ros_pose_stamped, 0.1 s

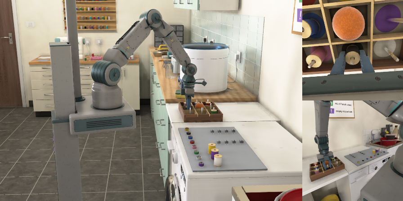R 547 157 46, 0 0 -100, -24 -97 0, 30. Base. Camera -198 -1643 624, 27 93 -27, 96 -28 0
pose: {position: {x: 0.5469, y: 0.1566, z: 0.0463}, orientation: {x: 0.993, y: -0.121, z: -0.001, w: 0.001}}
gripper: {position: 0.0297}
base: {forward: 0.0000, left: 0.0000, turn_left: 0.000}

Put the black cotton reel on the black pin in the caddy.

pose: {position: {x: 0.5467, y: 0.1567, z: 0.0444}, orientation: {x: 0.993, y: -0.122, z: -0.001, w: 0.001}}
gripper: {position: 0.0397}
